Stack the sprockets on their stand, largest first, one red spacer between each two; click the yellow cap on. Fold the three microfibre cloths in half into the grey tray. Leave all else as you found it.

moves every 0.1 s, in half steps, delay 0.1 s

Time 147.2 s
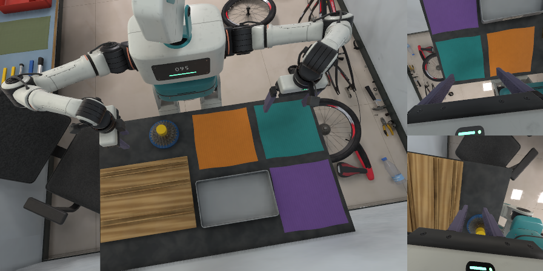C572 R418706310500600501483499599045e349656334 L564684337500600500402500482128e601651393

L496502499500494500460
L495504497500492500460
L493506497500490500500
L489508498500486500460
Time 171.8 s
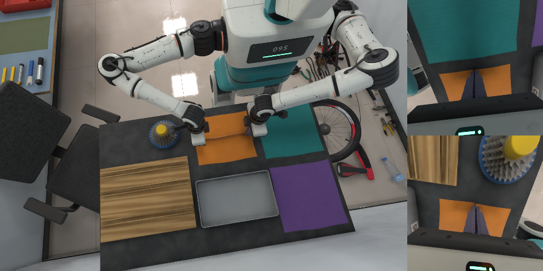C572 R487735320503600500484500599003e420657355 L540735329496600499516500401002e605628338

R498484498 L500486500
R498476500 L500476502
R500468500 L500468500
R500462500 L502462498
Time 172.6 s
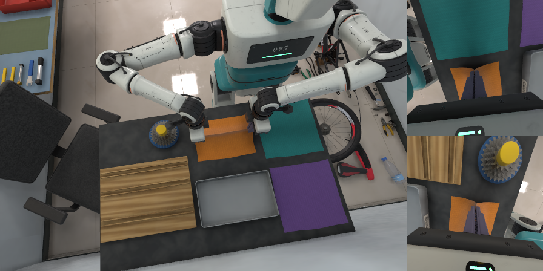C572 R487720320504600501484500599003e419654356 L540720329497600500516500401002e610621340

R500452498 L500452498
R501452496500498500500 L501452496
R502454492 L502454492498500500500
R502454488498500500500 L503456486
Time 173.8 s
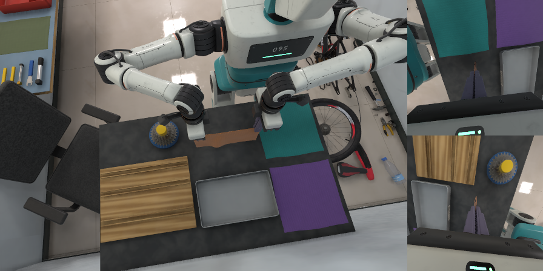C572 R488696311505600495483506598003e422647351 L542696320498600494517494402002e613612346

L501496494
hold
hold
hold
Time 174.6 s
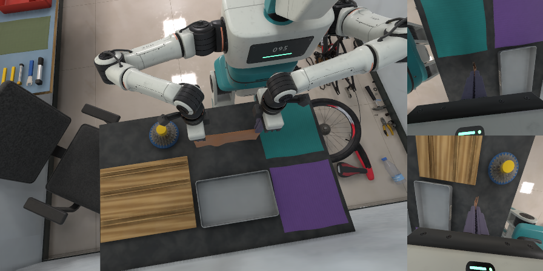C572 R488695310505600494483507598003e423647351 L542695319498600493517494402002e613612346

hold
hold
hold
hold
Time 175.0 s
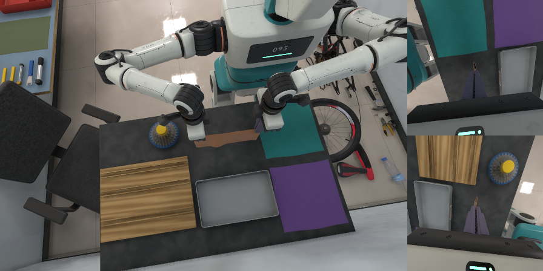C572 R488695310505600494483507598003e423647351 L542695319498600493517494402002e613612346

hold
hold
R499500496 L500500498498500500500
R500500492 L501500494
R502500488498500502500 L502500488498500500500
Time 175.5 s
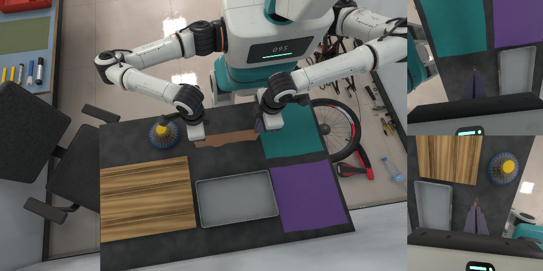C572 R488695309506600494483507598003e423647350 L542695318498600492517493402002e613612346

R503500486496500501500 L503500484498500500500
R503500482 L503500482498500500500
R504500478496500499500 L504500478496500499500
R505500474496500499500 L505500474494500499500
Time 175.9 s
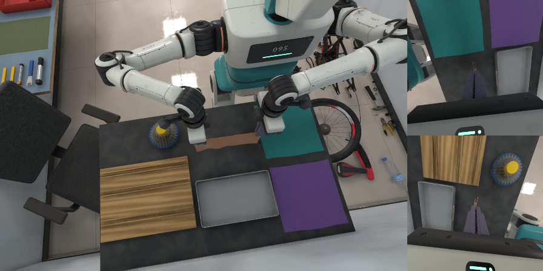C572 R489695305505600492483509598003e424647349 L542695314498600491517491402002e613613346

R505500473494500499500 L505500473494500499500
R506500467494500499500 L506500469494500499500
R507500463494500499500 L507500465494500499500
R508500461494500499500 L508500459494500499500
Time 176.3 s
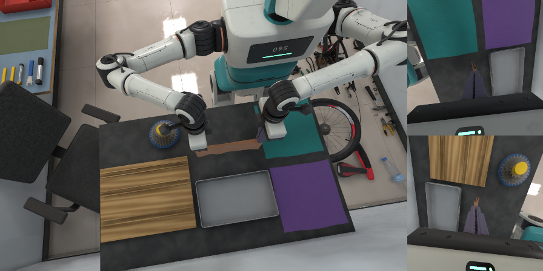C572 R490695298506599488483513598003e426646346 L544695308499599487517487402002e612614345

R508500459492500498500 L508500457492500498500
R507500454490500498500 L509500455492500498500
R507500451490500498500 L509500451490500498500
R510500447490500498500 L510500447490500498500
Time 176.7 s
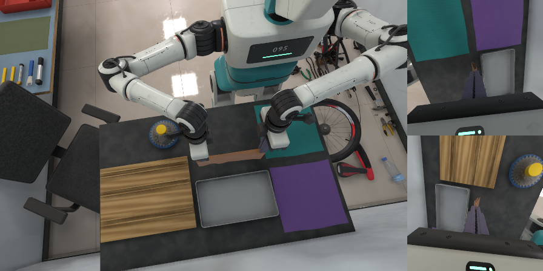C572 R492695289507598483483518597003e428646342 L546695298500598481516482403002e611616344

R511500443490500498500e516490483 L509500443490500498500
R511500443490502500500 L509500443490500498500
R511500443490502500500 L511500443490500500500
R511500443490500498500 L511500443490500500500
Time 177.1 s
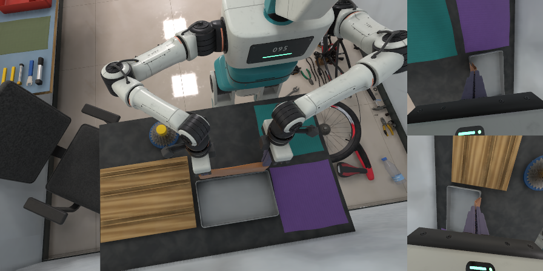C572 R494695278507597477484524596003e431645339 L547695287501597476516476404002e610618342

R511500443490500498500 L509500443490500498500
R509500441488500498500 L509500443488500498500
R511500443488500498500 L509500443488500498500
R510498447490500498500 L511500445490500498500
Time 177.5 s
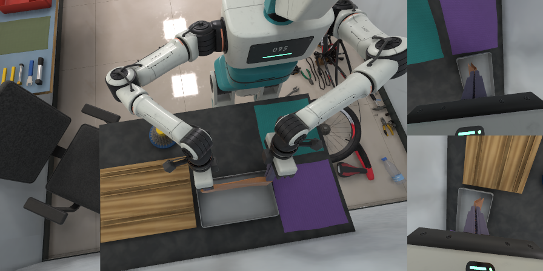C572 R496695264509595469484532594002e436645333 L550695273502595468516468407002e607622340

R510500449492500498500 L510500449492500498500
R509500451492500498500 L509500453492500498500e487512495
R509500455492500498500 L506500456492500498500e486508499
R508500461492500498500 L506498458492500500500
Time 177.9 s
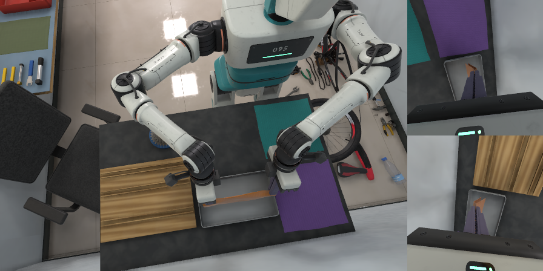C572 R498695254509593465484536592002e439645330 L551695263503593464516464408002e605625339

R507500465492500498500 L507498463492500498500
R506500467492500498500 L506500467492500498500
R506500469494500499500 L504500470494500499500
R505500474496500499500 L505500473496500499500
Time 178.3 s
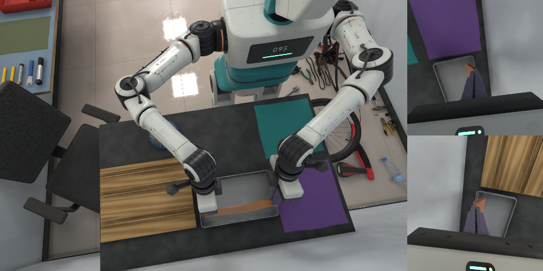C572 R499695246510591461485540590002e442645328 L553695256504591459515459410002e602627338

R504500478496500499500 L505500476496500499500
R504500480496500499500 L504500480496500499500
R503500484496500499500 L503500484496500499500
R502500488 L502500488496500499500
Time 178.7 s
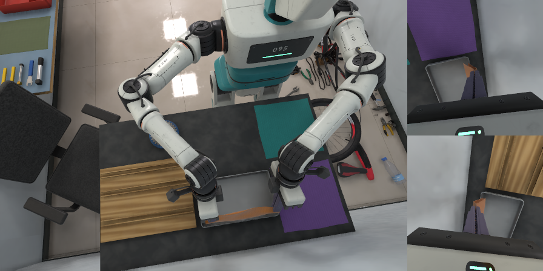C572 R500695241511590458485543589002e445646325 L554695250504590457515457411002e599631337

R502500492 L502500492
R501498494498500500500
L500500498
hold
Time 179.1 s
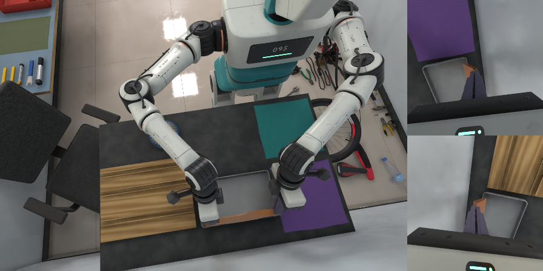C572 R501695240511590457485544589003e445646325 L554695249504590456515456412002e599631337

hold
hold
hold
hold
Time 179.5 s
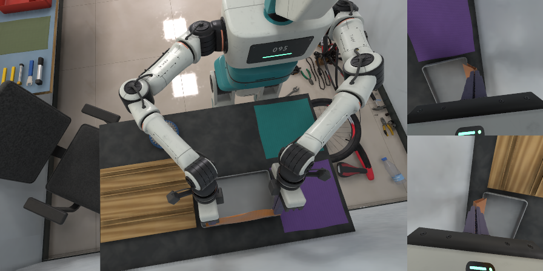C572 R501695240511590457485544589003e445646325 L554695249504590456515456412002e599631337

hold
R500504500 L500502500
R500508500 L500506500
R498512500 L500512500
R498514500e500496500 L500516498
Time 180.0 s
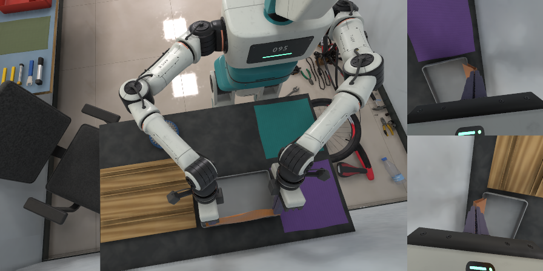C572 R501696240511590457485544589003e445646325 L554696249504590456515456412002e599631337

R500520500 L498518498
R502522500500500500500 L498522498
R500528500 L500526500
R500528500 L500530502
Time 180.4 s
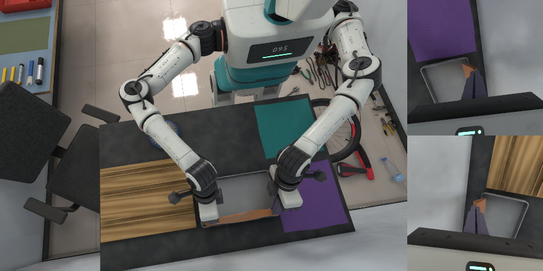C572 R500702240510590458485544589003e445647325 L554701249504590456515456412002e599634336

R499530506 L499530506
R498528510 L498528510
R497524514 L499524514
R496522520 L499522518502500502500
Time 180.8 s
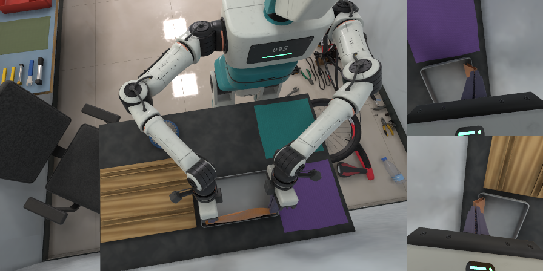C572 R500708242511590457485544589002e443649326 L553708251504590456515456412002e600635336

R495522524 L498520522
R495522524502500500500 L495520524
R496520522 L495520524
R496518522502500500500 L495520524502500500500
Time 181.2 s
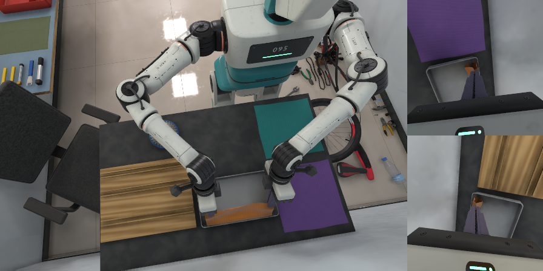C572 R499712247510590458485543589002e440651329 L553712256503590456515456411002e603634336

R495518524 L495518524
R495520524502500500500 L495518524502500500500
R495522524502500500500 L496520522502500498500
R496522522502500500500 L496522522504500499500
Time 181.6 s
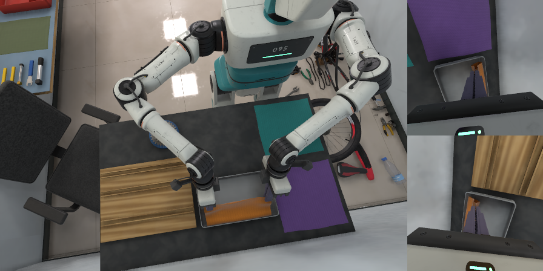C572 R498717252510591459485542590002e437653331 L552716261503591458515458411002e604633336

R496520522504500501500 L496522522
R496520522 L498522522502500500500
R496522522504500501500 L498522520502500500500
R496524520 L496522520504500503500
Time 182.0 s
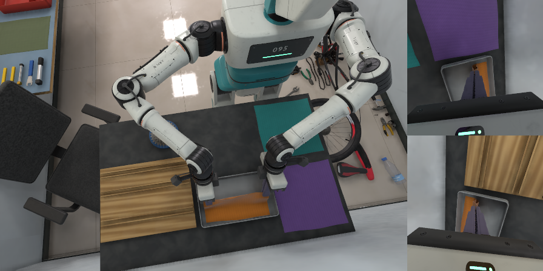C572 R498721257510592461485540590002e435654332 L551721265503591459515459410002e605633336

R496524520502500500500 L496524522504500501500
R498522520504500501500 L496524520504500501500
R498522520 L496524520504500501500
R497524518504500501500 L497522518504500501500e496502499
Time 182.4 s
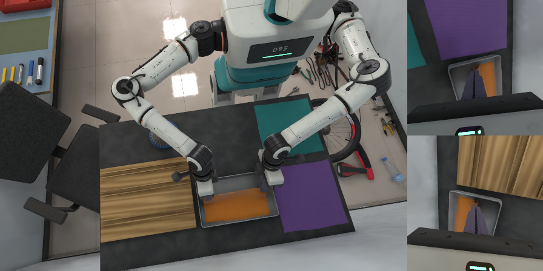C572 R497726260509593463485538591002e434655333 L550726269503592462515462409002e605634335

R497524516504500501500 L497522516504500501500e496502499
R497520514504500501500 L497520516504500501500
R498518512504500501500 L497518514504500501500
R498514512 L498514510e507512497
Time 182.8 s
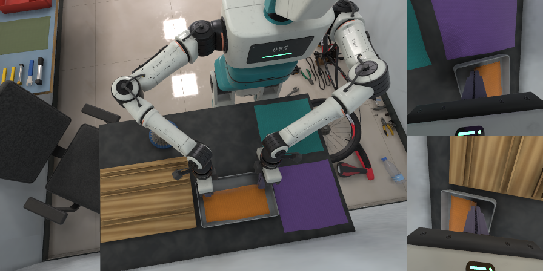C572 R496731264509594466484535592002e434657334 L550731273502594465516465408002e604636335

R498510508502500500500 L498510508502500500500e511516496
R499506504 L499506504e509516496
hold
hold
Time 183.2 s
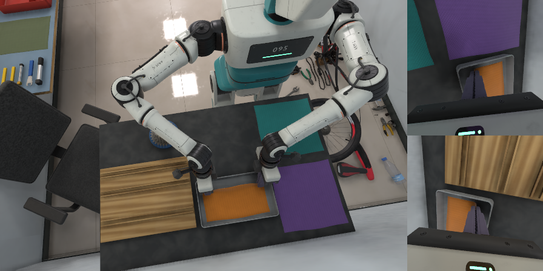C572 R496732265508594467484534593002e433657334 L549732274502594466516466407002e606639334

hold
hold
R500500500
hold
hold
R500500500500500500516 L500500500500500500516
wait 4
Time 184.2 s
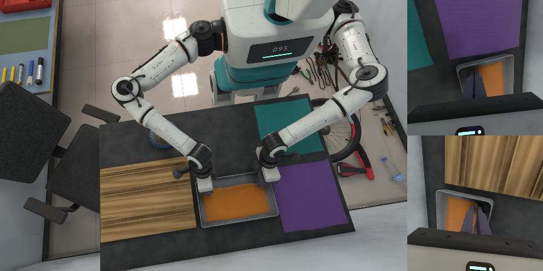C572 R496732265509594467484534593018e433657335 L549732274502594466516466407017e606639334

hold
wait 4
R500498502 L500496502
R499492504 L499492504
R499484506 L501484506
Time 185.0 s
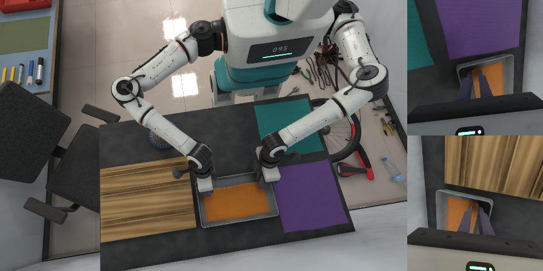C572 R496732265508594467484534593018e433657335 L549732274502594466516466407018e606638334

R498476508 L500476510
R498468512 L498468512
R497464516 L497464514
R499462516502500498500 L497462516504500501500
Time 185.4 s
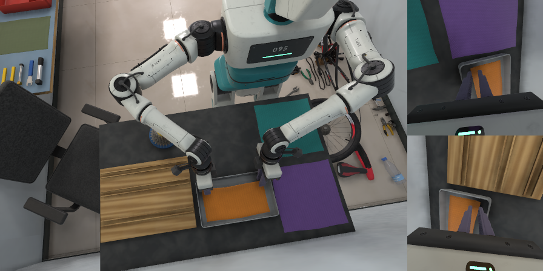C572 R496726268509594467484534593018e432656336 L549726277502594466516466407018e607635335

R499462516506500501500 L499462516506500501500
R497462516508500502500e500480502 L497462516506500501500
R497462518508500502500 L497464518508500502500
R497464518508500502500 L497464518510500502500
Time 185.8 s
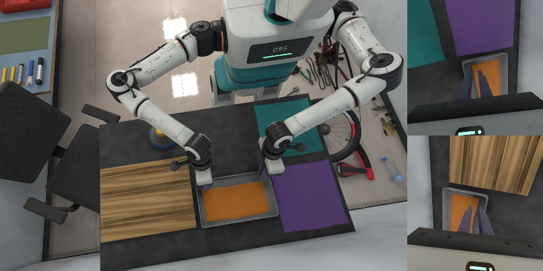C572 R495718271508595470484531594018e431653337 L549718280501595469516469406018e609630337

R497470516510500502500 L497468516508500500500
R498476512508500502500 L497474514508500500500
R498482510506500501500 L498484510
R499490506 L499490504502500500500
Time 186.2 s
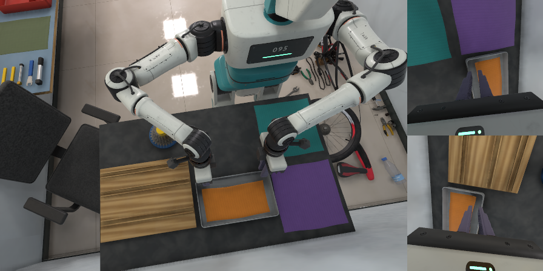C572 R495711275507597476484524596018e431650337 L548711284501597475516475404018e610628338

hold
hold
R500500500
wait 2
R505500505 L505500505502500500500
R512498512502500500500 L512500512
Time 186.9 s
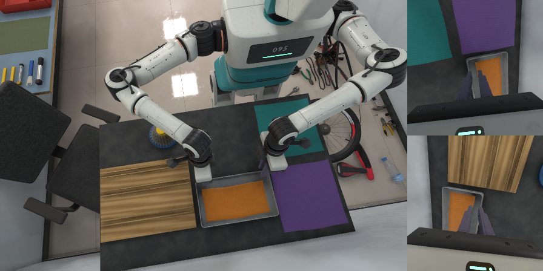C572 R495711275507597477484524596018e431650337 L548711284501597475516476404018e610628338

R521498520 L523498521502500500500
R529498528504500501500 L529496528504500501500
R536498537506500501500 L536496535506500501500
R545496543506500501527 L545498543506500501527
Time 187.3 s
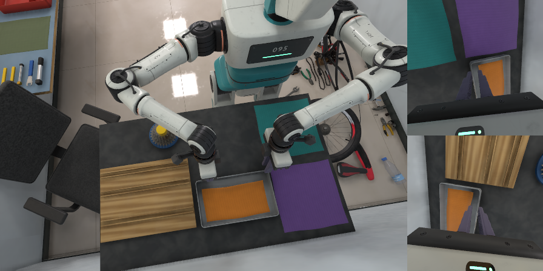C572 R499710279507597479484522596018e433649336 L552710288500597477516477404018e616626339

R553498551506500501500 L553500553506500501500e559478522
R560500558506500501500 L560500558508500502500
R563504563508500500500 L564504561510500502500
R566508562508500500500e541486469 L566508562510500500500
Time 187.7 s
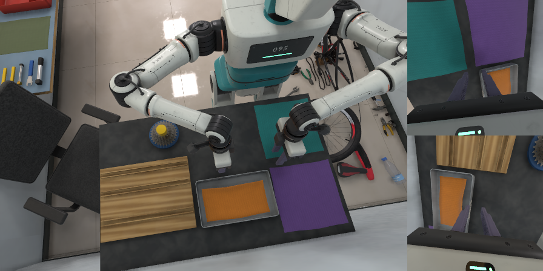C572 R512710292506598483484518597045e439647330 L565710301499598482516483403045e633621345

R566510562508500502500 L566510562508500500500
R566512562508500502500 L566512560508500500500
R566514560508498500500 L568512560508498500500
R566514560508498500500 L568512560510500500500e563502543
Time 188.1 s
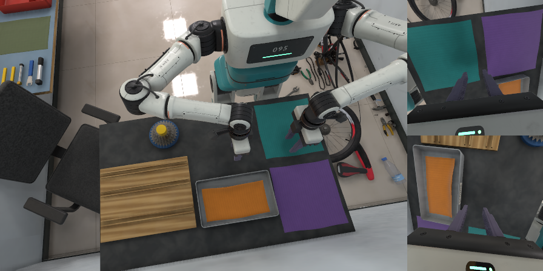C572 R527712305505599489484512598045e450645322 L580712314498599488516488402045e648621352

R566512562508500502500 L566512560510500502500e560506546
R566512562508500502500 L566514560508500502500e562510551
R566512560508500500500 L566514560508500500500
R564514559508500500500 L564514559508500500500
